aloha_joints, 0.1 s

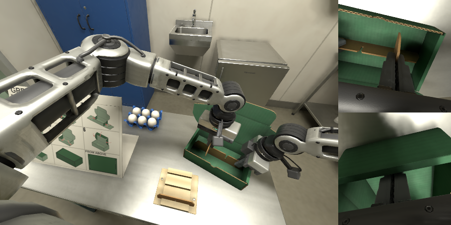R joints 91 47 -124 108 83 -43 -11, 404 -166 41, 7 25 -97, -96 29 0, 2. L joints 91 3 -107 84 93 -73 62, 413 -49 111, 0 0 -100, 31 95 0, 2. Torso joints 473. Base. Head 16 45. Camera 118 22 528, 68 19 -71, 27 -96 0
[1.584, 0.056, -1.875, 1.471, 1.615, -1.265, 1.090, 0.02, 1.586, 0.814, -2.170, 1.885, 1.441, -0.753, -0.188, 0.02, 0.473, 0.000, 0.000, 0.000, 0.275, 0.783]

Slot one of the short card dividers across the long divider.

[1.570, 0.046, -1.879, 1.449, 1.608, -1.259, 1.092, 0.04, 1.585, 0.814, -2.171, 1.884, 1.441, -0.751, -0.189, 0.04, 0.473, 0.000, 0.000, 0.000, 0.275, 0.783]
